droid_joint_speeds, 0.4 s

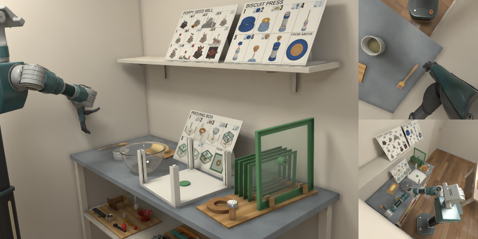R joints 64 12 -76 67 40 -86 -90, 665 -51 193, 72 -50 -49, -40 29 -87, 96, tips 14 -34 108, 20 128 108, 3 125 111, -15 123 109, -31 115 93. Torso joints 908. Base. Camera -1247 -1381 710, 90 36 -23, 36 -93 -5

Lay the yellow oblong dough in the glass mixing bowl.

[-0.01, 0.02, 0.02, 0.02, -0.02, 0.00, 0.09, 0.00, -0.001, 0.030, 0.025, 0.000, -0.030, 0.026, 0.000, -0.020, 0.022, 0.003, -0.025, 0.023, 0.013, -0.019, 0.019, 0.000, 0.000, 0.000, 0.000]
